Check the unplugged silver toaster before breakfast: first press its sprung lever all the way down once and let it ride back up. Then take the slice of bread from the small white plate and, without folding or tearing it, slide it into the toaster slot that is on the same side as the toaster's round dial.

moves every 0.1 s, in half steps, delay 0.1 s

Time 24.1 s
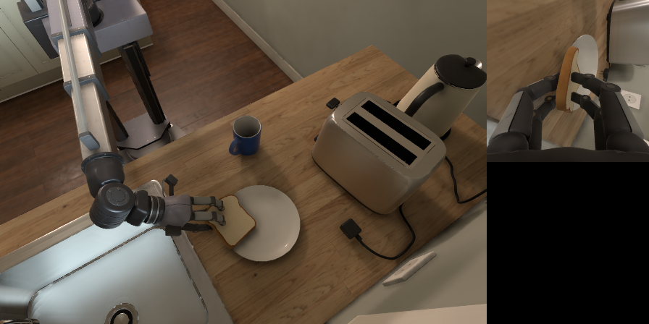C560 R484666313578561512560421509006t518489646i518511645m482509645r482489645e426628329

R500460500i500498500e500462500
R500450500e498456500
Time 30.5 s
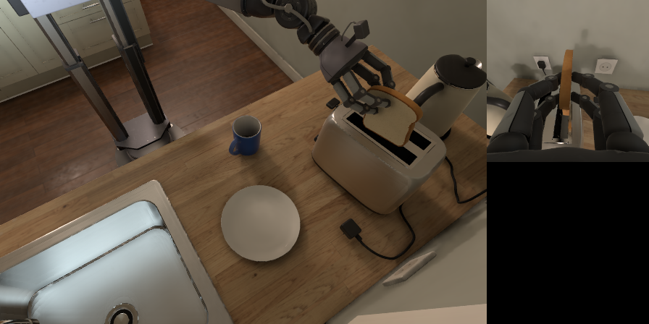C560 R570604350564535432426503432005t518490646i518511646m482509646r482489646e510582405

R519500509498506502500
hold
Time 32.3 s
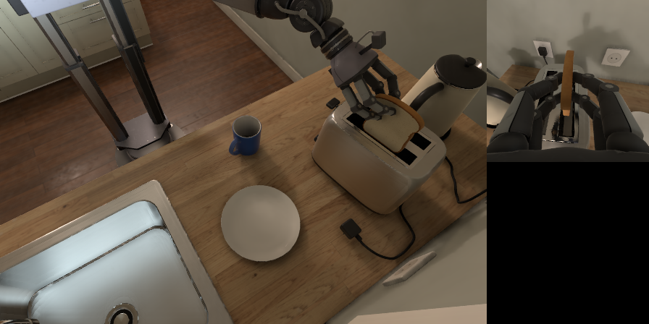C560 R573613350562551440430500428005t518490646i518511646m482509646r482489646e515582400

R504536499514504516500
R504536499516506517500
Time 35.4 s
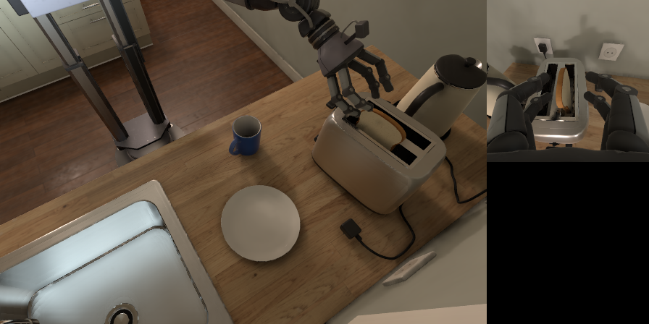C560 R564610361562546436428500430055t518464646i518535646m482535647r482465647e504582412

R440498562498496500500
R452500551500496500500
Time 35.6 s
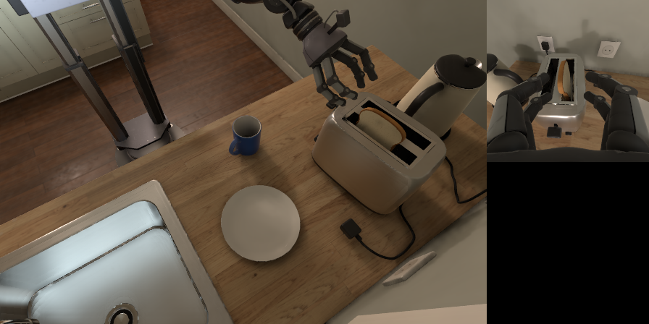C560 R556609369564545437430500429055t518464646i518535646m482535647r482465647e496582418

R466500535
R483502518
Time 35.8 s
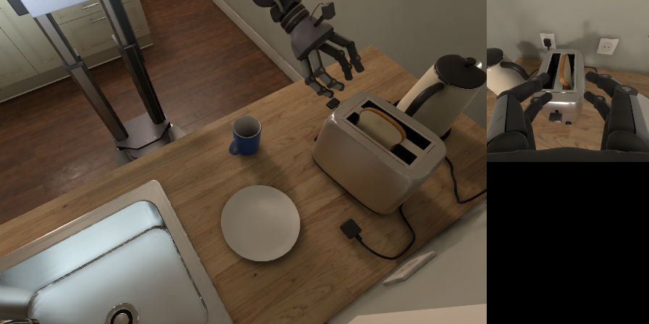C560 R553609372564545438430500428055t518464646i518535646m482535647r482465647e492582422

hold
hold
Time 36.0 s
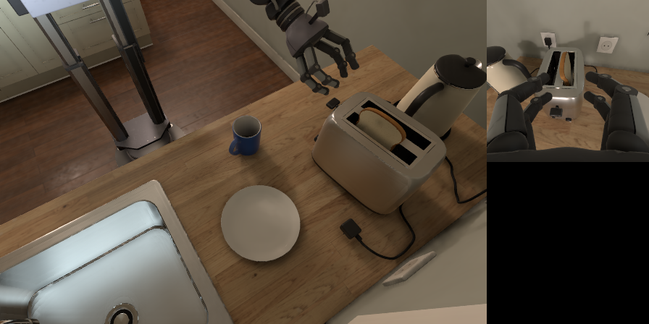C560 R552609372564545438430500428055t518464646i518535646m482535647r482465647e491582423

R500500500
hold
hold
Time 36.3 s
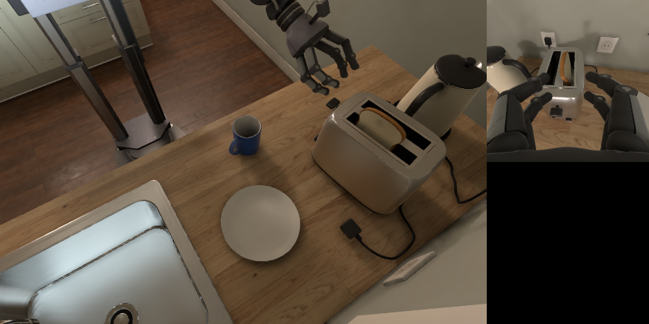C560 R552609372564545438430500428055t518464646i518535646m482535647r482465647e491582423

hold
hold
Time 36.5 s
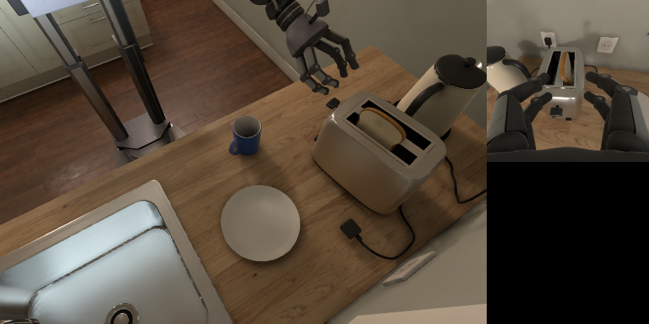C560 R552609372564545438430500428055t518464646i518535646m482535647r482465647e491582423

hold
hold
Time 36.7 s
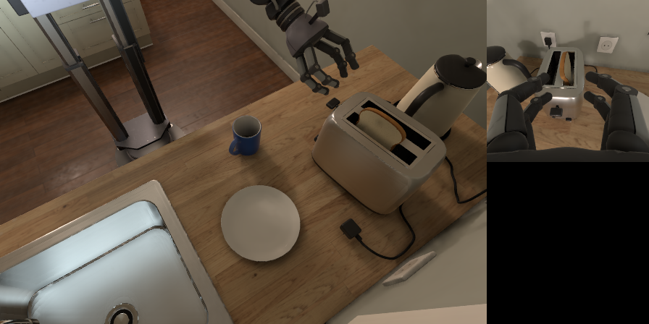C560 R552609372564545438430500428055t518464646i518535646m482535647r482465647e491582423

hold
hold
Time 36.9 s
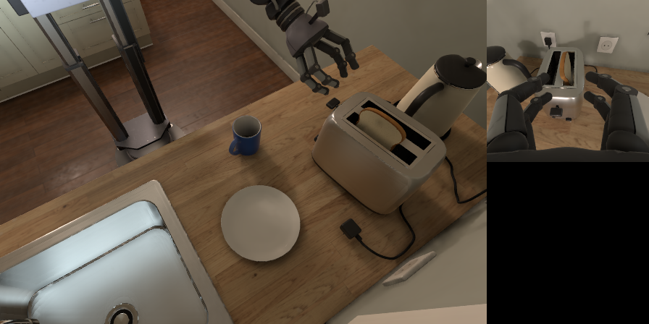C560 R552609372564545438430500428055t518464646i518535646m482535647r482465647e491582423

hold
hold
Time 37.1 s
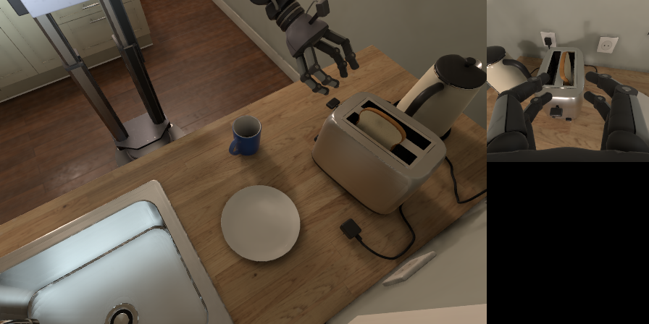C560 R552609372564545438430500428055t518464646i518535646m482535647r482465647e491582423

done
